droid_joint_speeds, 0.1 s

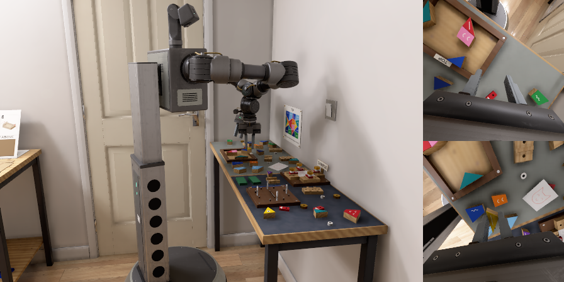R joints 87 15 -113 120 -71 -14 135, 388 -122 108, 0 -1 -100, 85 -53 1, 21. L joints 87 16 -117 77 -71 22 -26, 497 183 96, -34 -2 -94, -6 100 0, 50. Torso joints 839. Base. Camera -476 -1504 527, 41 88 -23, 90 -43 -1

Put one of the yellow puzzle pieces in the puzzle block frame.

[-0.05, -0.70, -0.04, -0.59, 0.03, 0.11, 0.47, 0.86, -0.02, 0.00, -0.01, -0.01, 0.01, -0.01, -0.01, 0.54, 0.010, 0.000, 0.000, 0.00]
